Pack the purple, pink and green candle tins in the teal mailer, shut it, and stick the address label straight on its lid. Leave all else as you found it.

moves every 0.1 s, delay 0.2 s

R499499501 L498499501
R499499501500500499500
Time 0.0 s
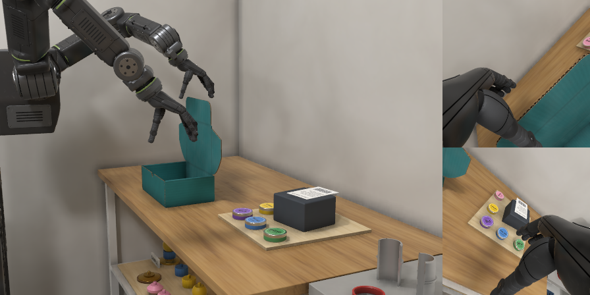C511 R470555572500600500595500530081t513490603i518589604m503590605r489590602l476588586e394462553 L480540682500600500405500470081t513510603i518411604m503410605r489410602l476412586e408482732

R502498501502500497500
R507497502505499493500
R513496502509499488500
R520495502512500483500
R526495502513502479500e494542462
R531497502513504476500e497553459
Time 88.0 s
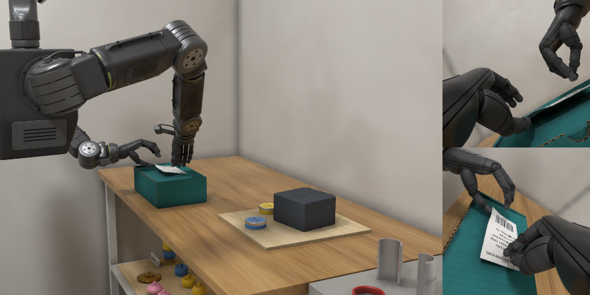C511 R465589655488598512490487599000t512542600i522541605m503538603r489542602l476544592e477502569 L446589673580559515447580471025t513480605i517443606m503442606r490442602l477440592e344538685

hold
R499502499 L500499499500502500500
R500505499 L500499499500504500500t499500500
R500506499 L500499500500505500500
R500506499 L500499500500504500500
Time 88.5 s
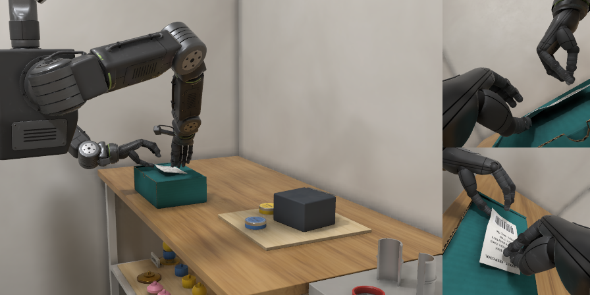C511 R464590656488598513490486599000t512542600i522541605m503538603r489542602l476544592e476502570 L446589673580559514447579471025t513480605i517443606m503442606r490442602l477440592e344538685

R499504499 L499500500500503500500
L499499499
hold
hold
R499503502
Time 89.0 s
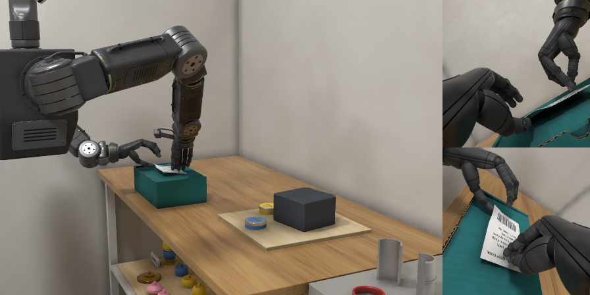C511 R464592656488598513490486599000t512542600i522541605m503538603r489542602l476544592e477505570 L446589673580559510445579474025t512480605i517443606m503442606r490442602l477440592e343537685

R499507505
R499509506
R499509503
R499506501 Lt500499500
R499503500
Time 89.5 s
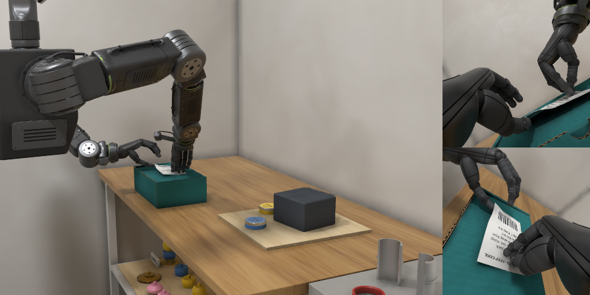C511 R464595658488598513490486599000t512542600i522541605m503538603r489541602l476544592e476507572 L446589673580559510445579474025t512480605i517443606m503442606r490442602l477440592e343537685

R496497506
R492492514
R490496521
R489504521
R491508514
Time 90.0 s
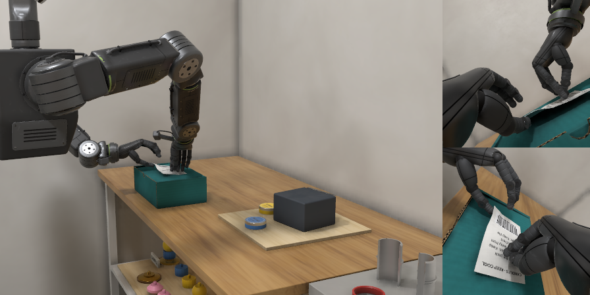C511 R463594661488598513490486599000t512542600i522541605m503538603r489542602l476544592e474507574 L446589673580559510445579474024t512479605i517443606m503442606r490442602l477440592e343537685

R494505505t496494501 L500499498t501501500
R491497496m499504503 Lt501501499
R484492490i500501500
R479497486
R478505484 Lt499500500
